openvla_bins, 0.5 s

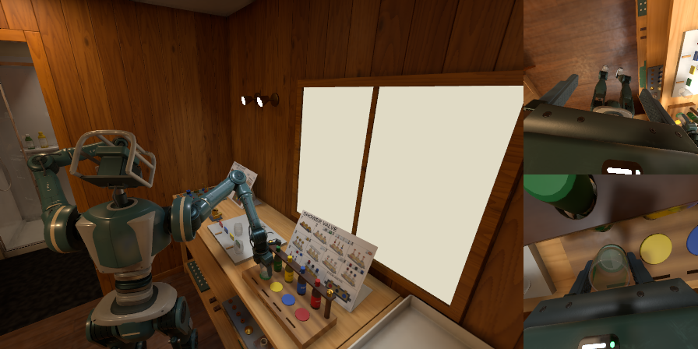R 20 458 1135, 15 89 43, 56 28 -78, 57. L -694 42 1228, 0 94 34, 99 -6 15, 110. Base. Camera 893, 0 -94 -34

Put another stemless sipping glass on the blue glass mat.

128 126 127 129 128 128 166 128 128 128 128 128 128 255 128 128 128
